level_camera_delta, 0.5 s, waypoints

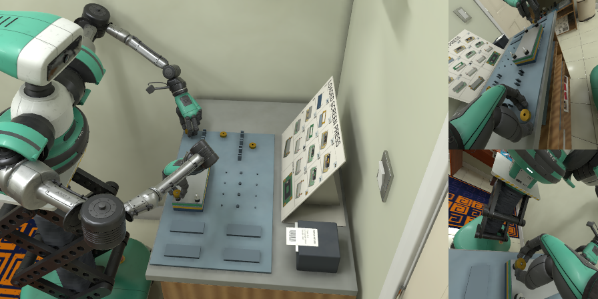R -162 996 954, 0 100 0, -81 0 59, 18, tips 15 30 124, 24 63 126, 6 63 125, -10 43 56, -22 42 51. L -158 1056 1328, 1 100 -1, -57 1 82, 33, tips 16 -23 124, 24 -71 125, 6 -71 125, -10 -41 66, -21 -39 60. Base. Camera 1080, -1 66 75, 100 2 0

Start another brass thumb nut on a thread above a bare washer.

R500500500500500500485t499511497i499494498m501493498r500499500l500500500 L500502500501500500482t500495500i500506500m500505500r500500500l500500500
